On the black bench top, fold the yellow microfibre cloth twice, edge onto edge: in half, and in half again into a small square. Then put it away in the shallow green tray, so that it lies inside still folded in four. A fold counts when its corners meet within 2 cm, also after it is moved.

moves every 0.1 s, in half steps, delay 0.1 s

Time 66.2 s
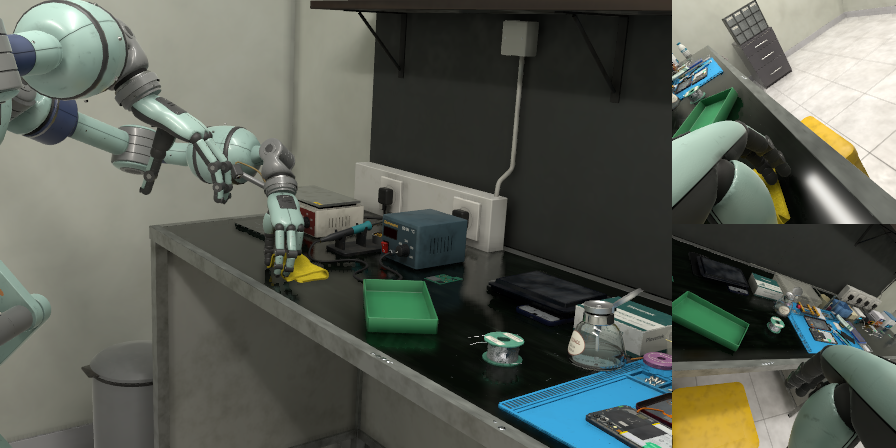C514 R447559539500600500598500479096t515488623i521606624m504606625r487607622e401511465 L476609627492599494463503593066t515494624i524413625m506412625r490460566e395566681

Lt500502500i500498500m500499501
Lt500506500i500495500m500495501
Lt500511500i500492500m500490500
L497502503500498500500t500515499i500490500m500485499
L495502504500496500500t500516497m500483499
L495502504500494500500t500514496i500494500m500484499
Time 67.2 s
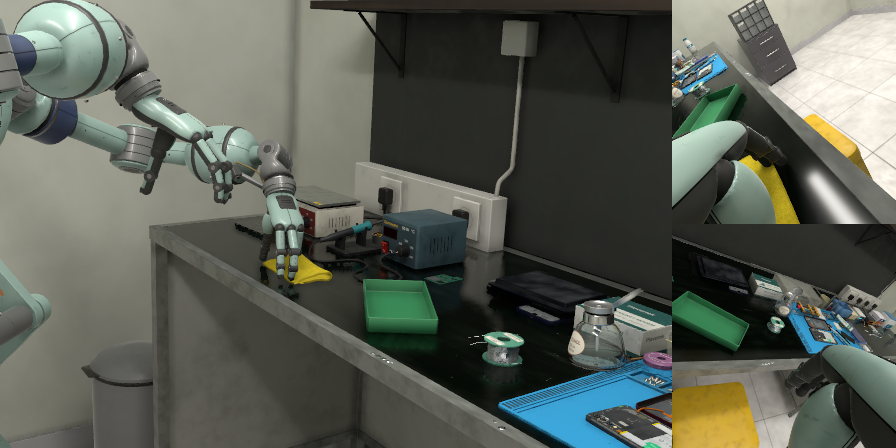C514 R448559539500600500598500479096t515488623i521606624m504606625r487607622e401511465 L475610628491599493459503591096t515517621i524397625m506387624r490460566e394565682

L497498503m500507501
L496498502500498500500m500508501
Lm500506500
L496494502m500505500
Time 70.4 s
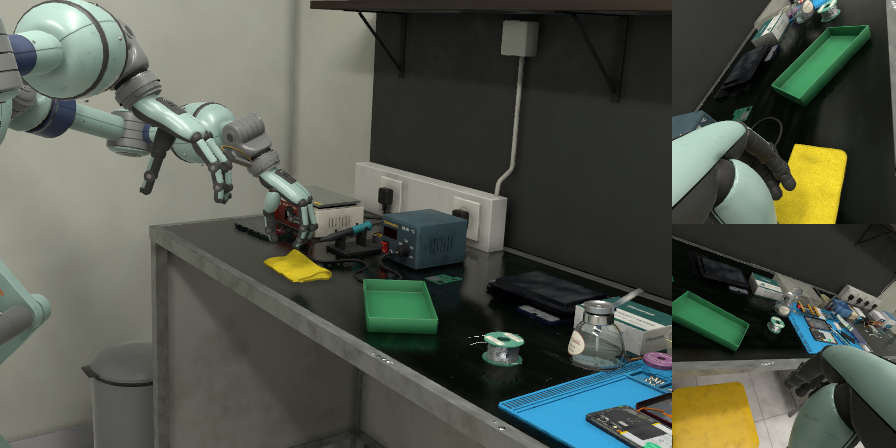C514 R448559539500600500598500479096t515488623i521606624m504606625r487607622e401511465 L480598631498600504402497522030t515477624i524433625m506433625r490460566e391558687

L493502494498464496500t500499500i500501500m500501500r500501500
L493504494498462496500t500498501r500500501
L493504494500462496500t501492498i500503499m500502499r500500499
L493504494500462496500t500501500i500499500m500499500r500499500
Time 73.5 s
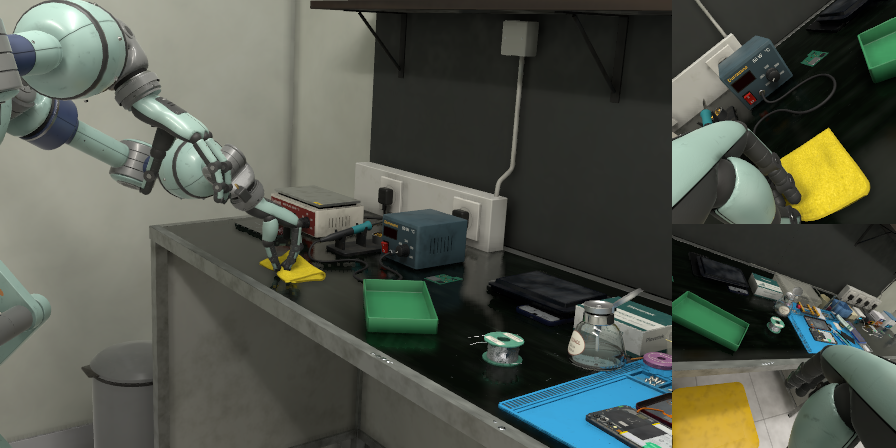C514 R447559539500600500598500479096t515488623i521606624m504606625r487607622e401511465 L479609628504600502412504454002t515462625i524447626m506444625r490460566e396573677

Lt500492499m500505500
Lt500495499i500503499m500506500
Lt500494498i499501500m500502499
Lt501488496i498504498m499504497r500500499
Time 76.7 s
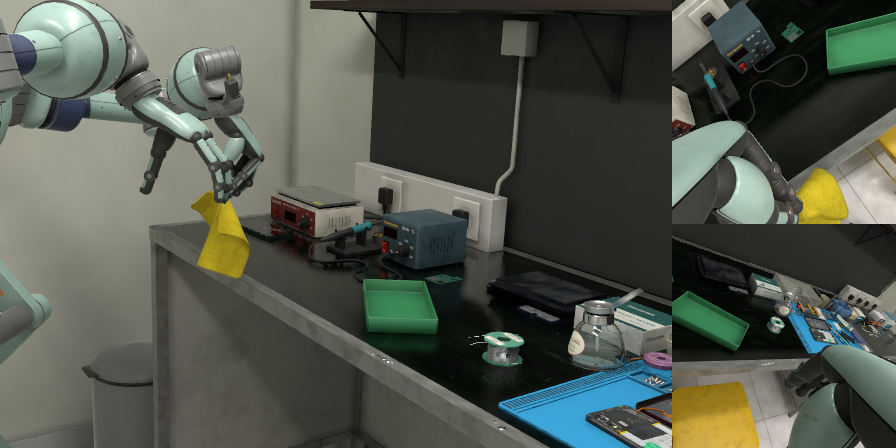C514 R447559539500600500598500479096t515488623i521606624m504606625r487607622e401511465 L453572608465591478424458450000t514460625i523456624m506447625r490457556e411544676

hold
hold
hold
hold
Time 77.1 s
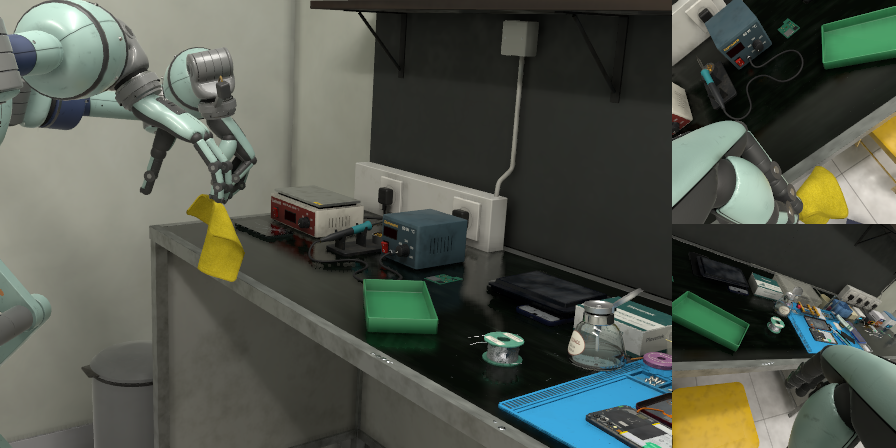C514 R448559539500600500598500479096t515488623i521606624m504606625r487607622e401511465 L451572607465591477424458450000t514460625i523455624m506447625r490457556e411543676

hold
hold
hold
hold
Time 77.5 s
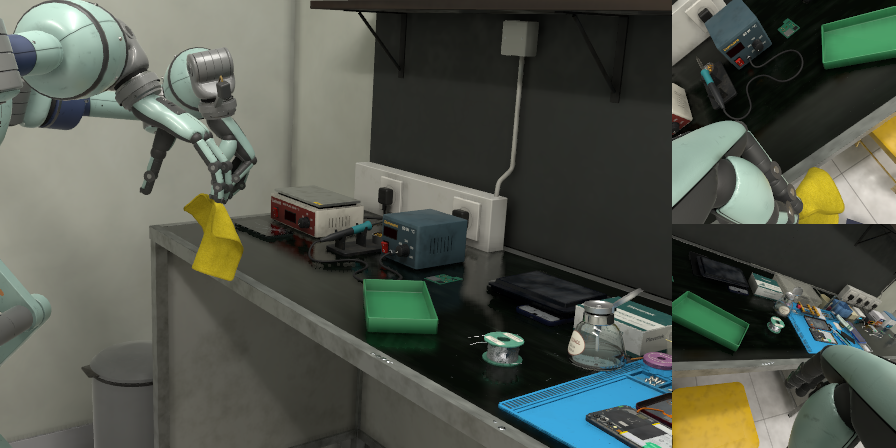C514 R448559539500600500598500479096t515488623i521606624m504606625r487607622e401511465 L451572607465591477424458450000t514460625i523455624m506447625r490457556e411543676

hold
hold
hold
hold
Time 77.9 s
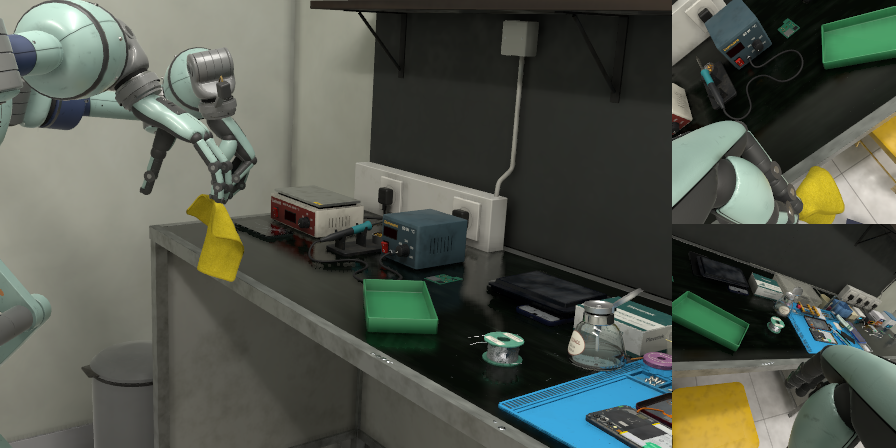C514 R448559539500600500598500479096t515488623i521606624m504606625r487607622e401511465 L451572607465591477424458450000t514460625i523455624m506447625r490457556e411543676

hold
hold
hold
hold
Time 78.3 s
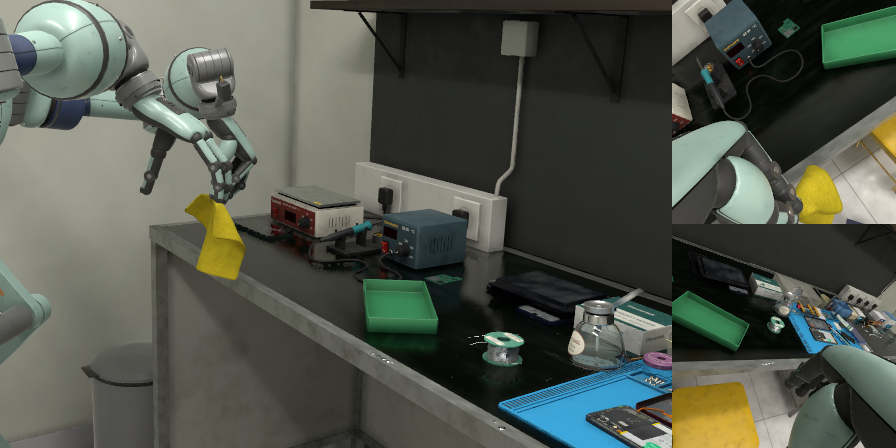C514 R448559539500600500598500479096t515488623i521606624m504606625r487607622e401511465 L451572607465591477424458450000t514460625i523455624m506447625r490457556e411543676

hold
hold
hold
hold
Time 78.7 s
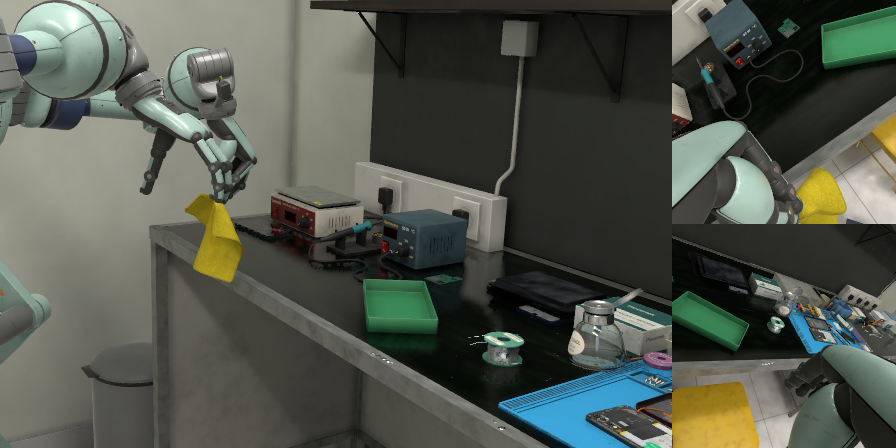C514 R448559539500600500598500479096t515488623i521606624m504606625r487607622e401511465 L451572607465591477424458450000t514460625i523455624m506447625r490457556e411543676

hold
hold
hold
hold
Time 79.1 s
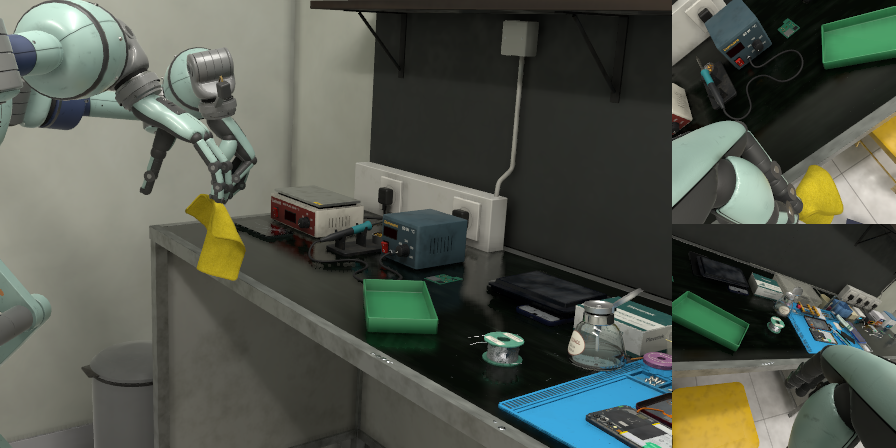C514 R448559539500600500598500479096t515488623i521606624m504606625r487607622e401511465 L451572607465591477424458450000t514460625i523455624m506447625r490457556e411543676

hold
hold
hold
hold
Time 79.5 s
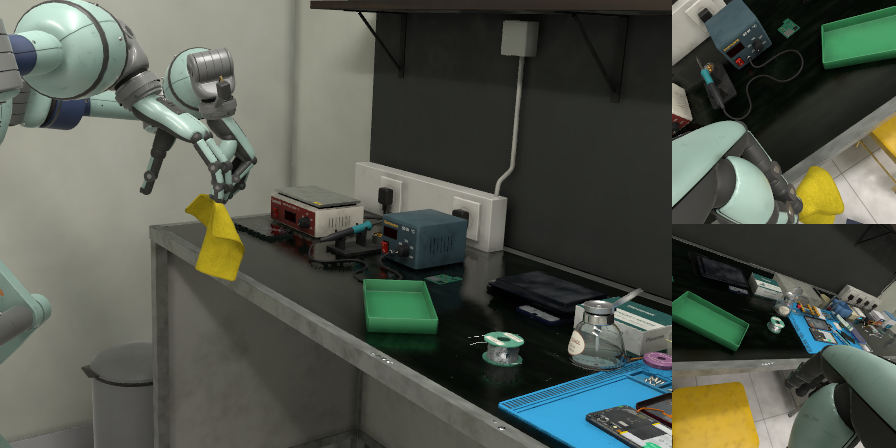C514 R448559539500600500598500479096t515488623i521606624m504606625r487607622e401511465 L451572607465591477424458450000t514460625i523455624m506447625r490457556e411543676

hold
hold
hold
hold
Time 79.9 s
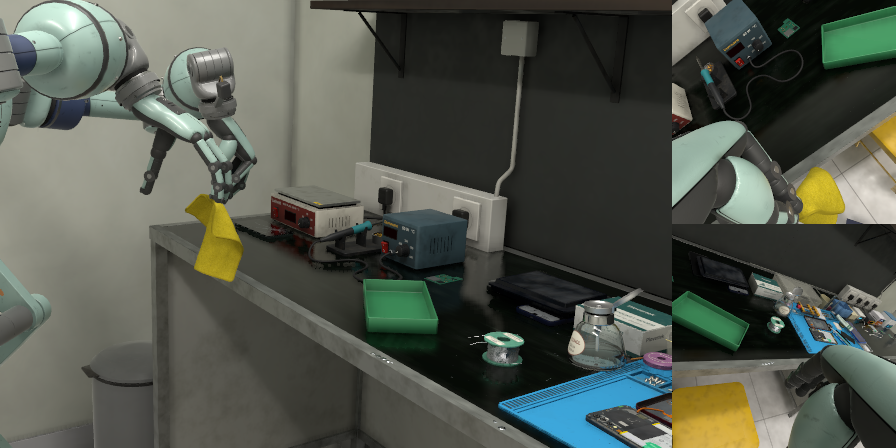C514 R448559539500600500598500479096t515488623i521606624m504606625r487607622e401511465 L451572607465591477424458450000t514460625i523455624m506447625r490457556e411543676

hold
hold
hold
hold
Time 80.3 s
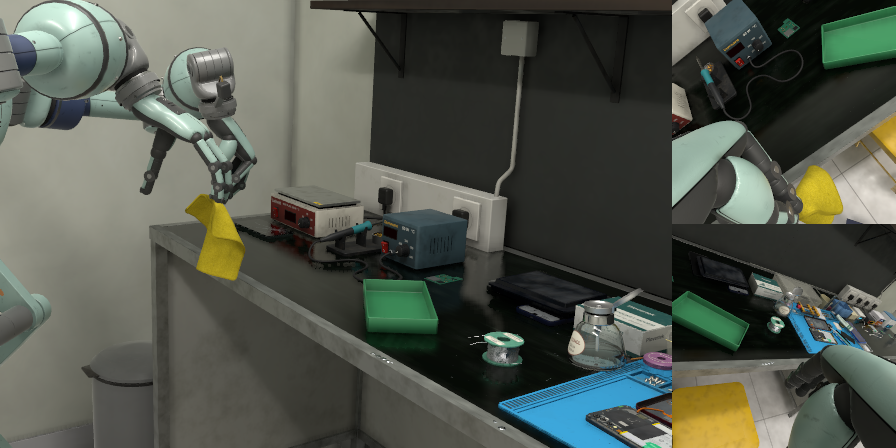C514 R448559539500600500598500479096t515488623i521606624m504606625r487607622e401511465 L451572607465591477424458450000t514460625i523455624m506447625r490457556e411543676

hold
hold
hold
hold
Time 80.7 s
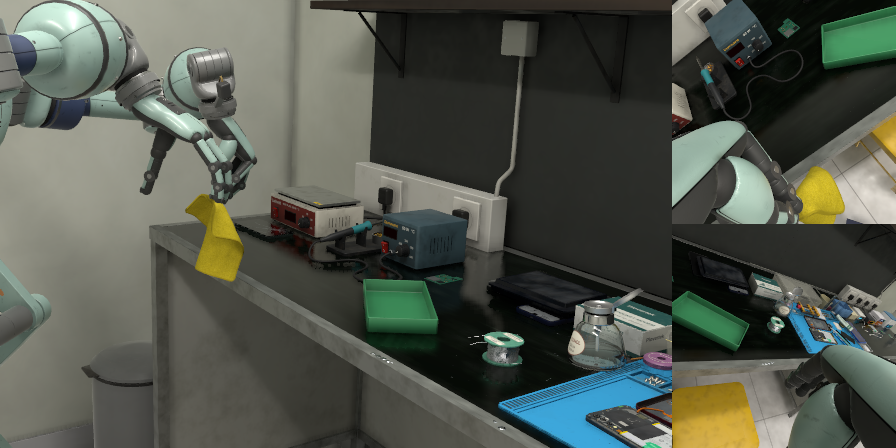C514 R448559539500600500598500479096t515488623i521606624m504606625r487607622e401511465 L451572607465591477424458450000t514460625i523455624m506447625r490457556e411543676

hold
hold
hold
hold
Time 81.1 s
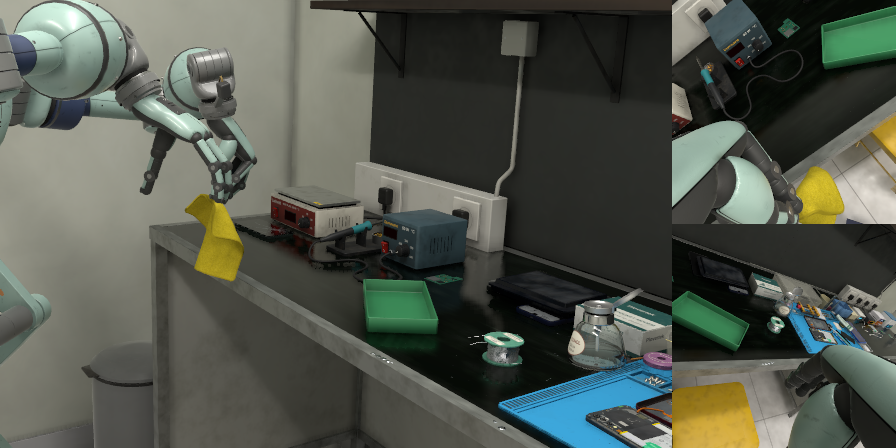C514 R448559539500600500598500479096t515488623i521606624m504606625r487607622e401511465 L451572607465591477424458450000t514460625i523455624m506447625r490457556e411543676

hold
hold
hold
L496510502e508496492
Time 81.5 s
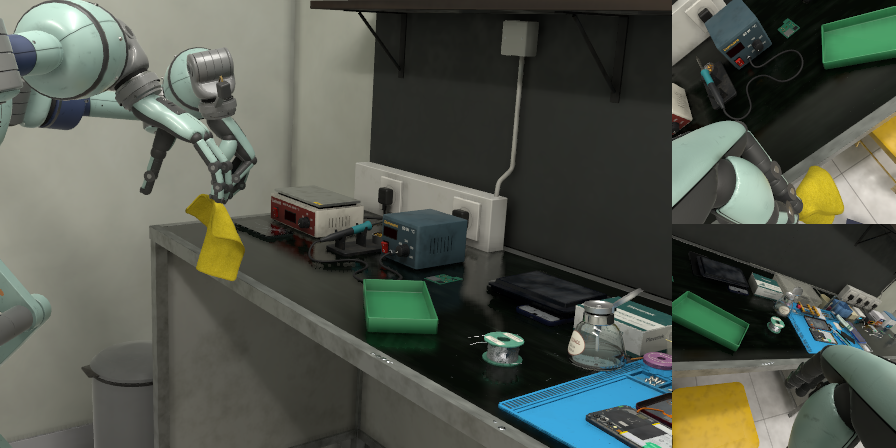C514 R448559539500600500598500479096t515488623i521606624m504606625r487607622e401511465 L451572607465591477424458450000t514460625i523455624m506447625r490457556e411543676

L498526501e501494502
L499546503e500496500
L501566502e498506501
L499580503
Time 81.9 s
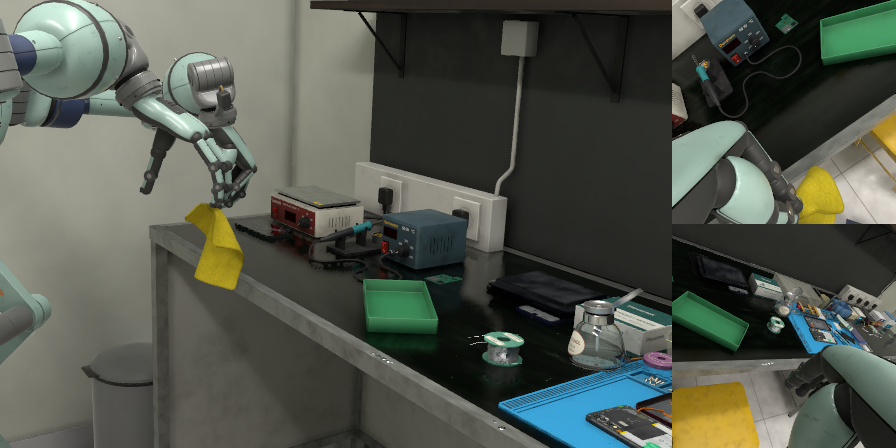C514 R448559539500600500598500479096t515488623i521606624m504606625r487607622e401511465 L452579607465591477424458450000t514460625i523455624m506447625r490457556e409542678

L502584504
L505576507501500497500
L510562509502500495500
L516544513504500490500
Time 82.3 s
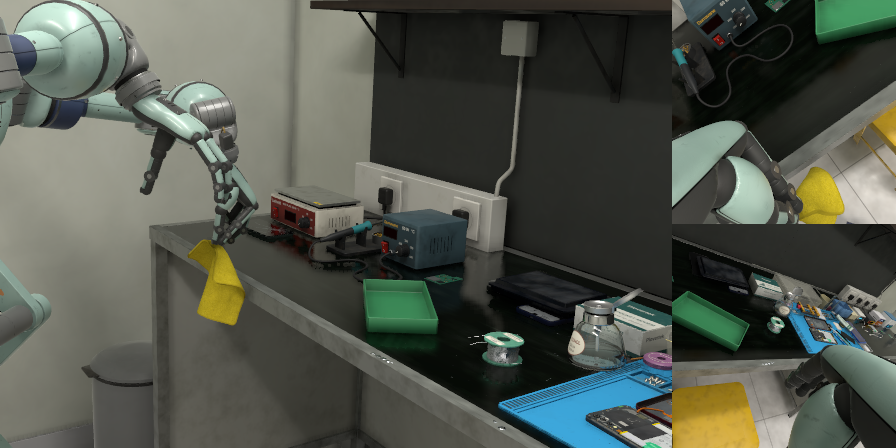C514 R448559539500600500598500479096t515488623i521606624m504606625r487607622e401511465 L453596608465591478424459450000t514460625i523455624m506447625r490457556e407547679

L522528517507500486500
L528518521509500485500
L531512522509500485500
L531510522506500489500
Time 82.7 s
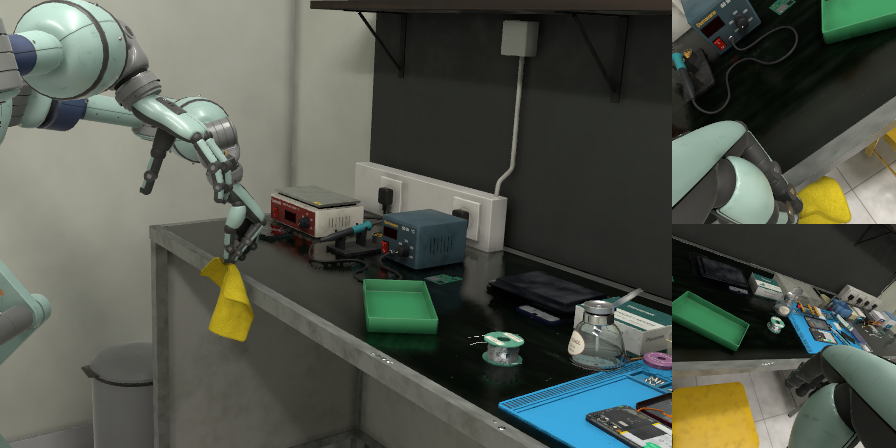C514 R447559539500600500598500479096t515488623i521606624m504606625r487607622e401511465 L459602612473595483420469448000t514460625i523455624m506447625r490457556e406549679

L531508524505500491500
L534506525
L534502525
L536502524
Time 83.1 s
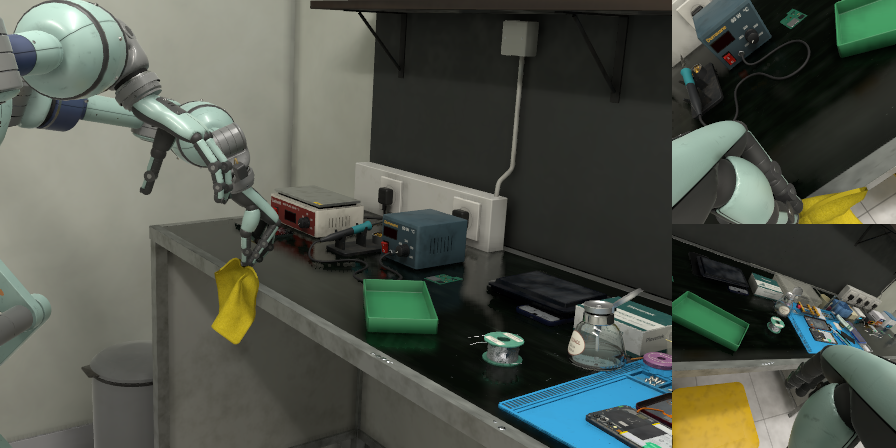C514 R448559539500600500598500479096t515488623i521606624m504606625r487607622e401511465 L467604617478597486419474448000t514460625i523455624m506447625r490457556e406549679

L535502522
L534502525
L534500525
L534500525
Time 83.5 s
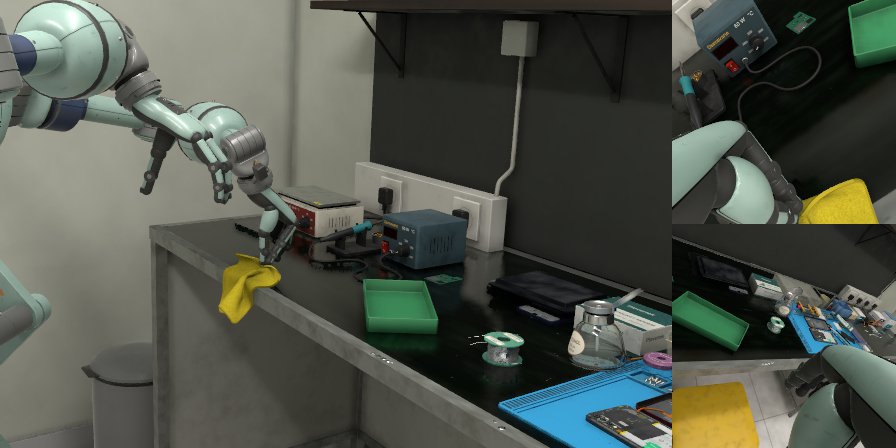C514 R448559539500600500598500479096t515488623i521606624m504606625r487607622e401511465 L474605622478597486419474448000t514460625i523455624m506447625r490457556e407549679

L535502522
L535502522
L534502525
L534502525
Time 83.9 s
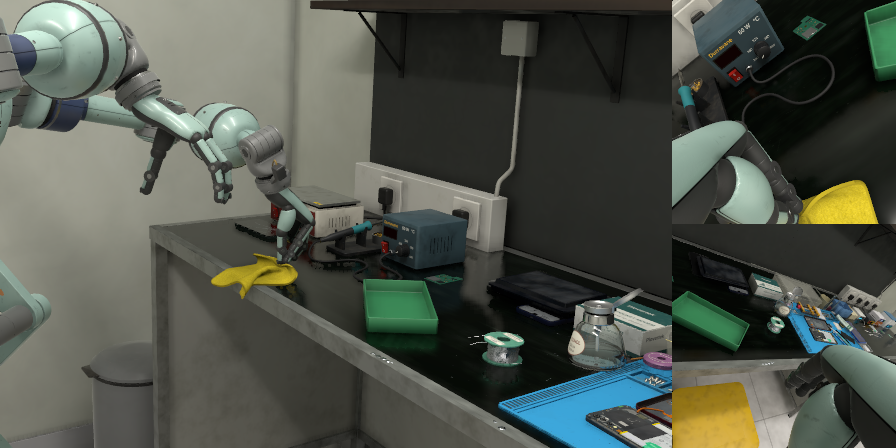C514 R448559539500600500598500479096t515488623i521606624m504606625r487607622e401511465 L482606627478597486419474448000t514460625i523455624m506447625r490457556e408549677

L534502525
L533500523
L530500520
L521500515
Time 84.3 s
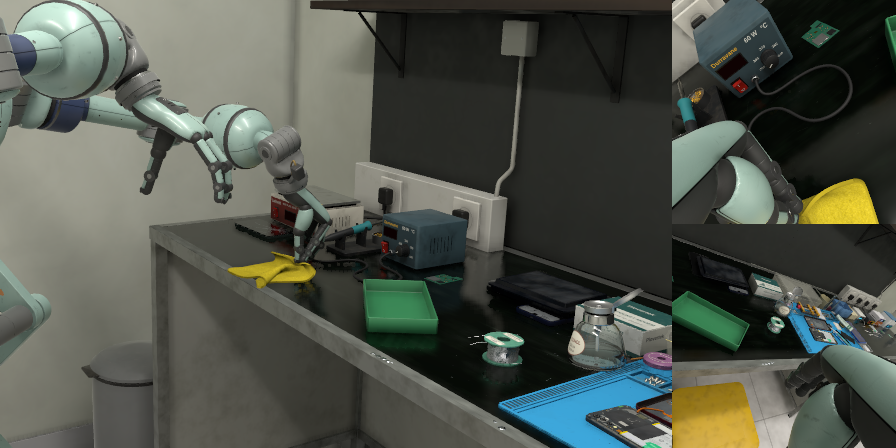C514 R448559539500600500598500479096t515488623i521606624m504606625r487607622e401511465 L490606632478597486419474448000t514460625i523455624m506447625r490457556e410549675

L511500511
L504500505
hold
hold
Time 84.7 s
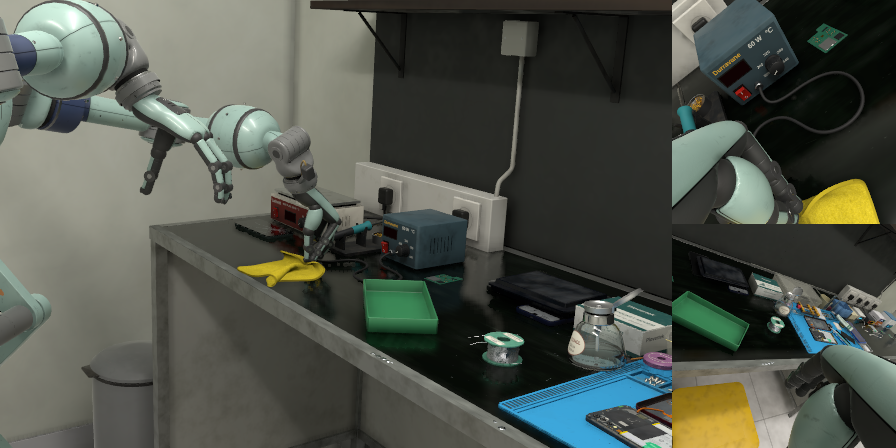C514 R448559539500600500598500479096t515488623i521606624m504606625r487607622e401511465 L493607634478597486419474448000t514460625i523455624m506447625r490457556e411550674

hold
Lt503485495i499500500m500506497r500500501
L496496502t502500499i503488503m500494500r500501504
Lt501517500i502473503m500481500r500503507
Lt500524500i503472501m500479500r500501506
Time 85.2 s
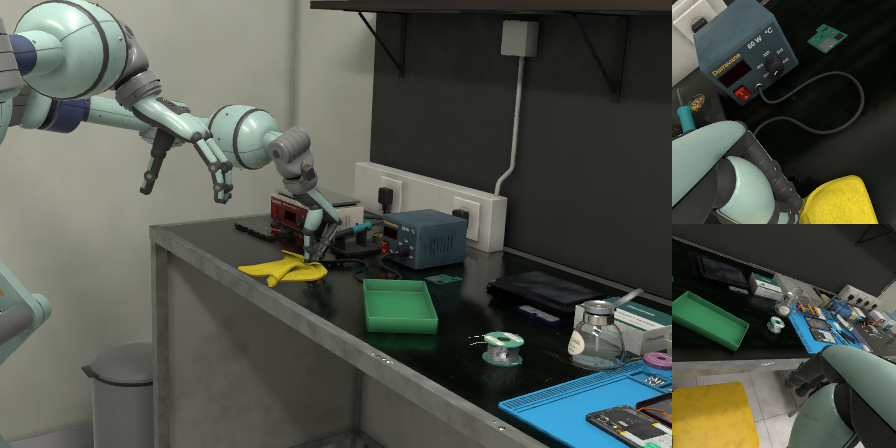C514 R448559539500600500598500479096t515488623i521606624m504606625r487607622e401511465 L493607634478597486419474448006t515463625i524444627m506440625r490459560e411550675

Lt500521499i500480499m500483500r500501506
Li499490498
Lt500503499
Lr500500501
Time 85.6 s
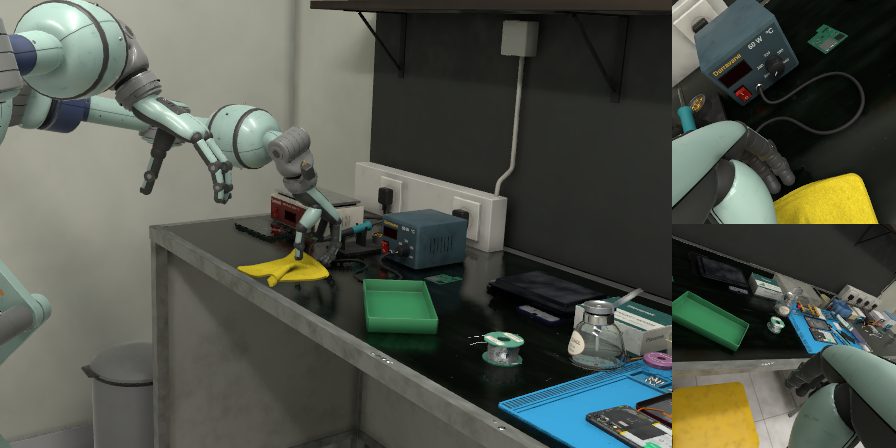C514 R448559539500600500598500479096t515488623i521606624m504606625r487607622e401511465 L493606634478597486419474448045t515483624i524424625m506423625r490460565e411550675

hold
hold
hold
hold
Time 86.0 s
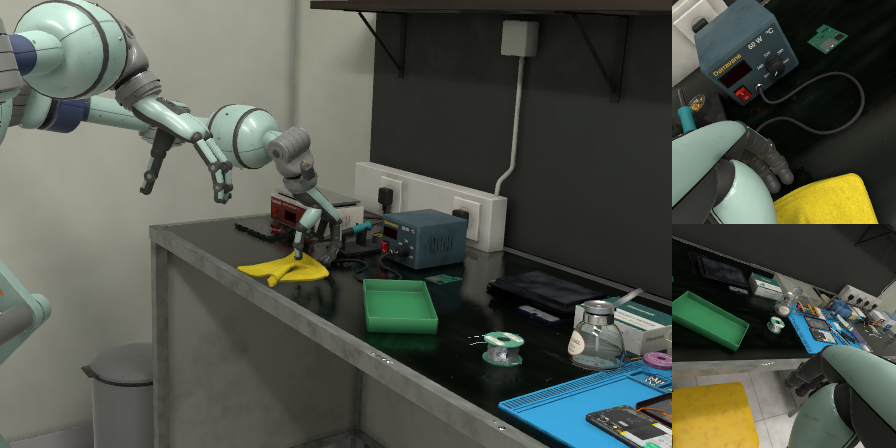C514 R448559539500600500598500479096t515488623i521606624m504606625r487607622e401511465 L493606634478597486419474448045t515483624i524423625m506423625r490460566e411550675

hold
L497496499
L498494501
L501492502
L502486504
L501476502501500497500
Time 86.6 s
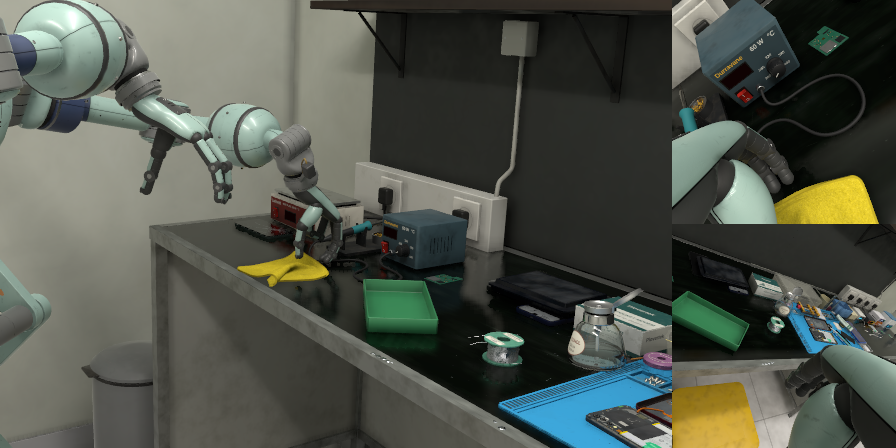C514 R448559539500600500598500479096t515488623i521606624m504606625r487607622e401511465 L493605634478597486419474448045t515483624i524423625m506423625r490460566e411549674

L495466498504500494500
L484458492508500488500
L471460482509500485500
L459472469510500483500
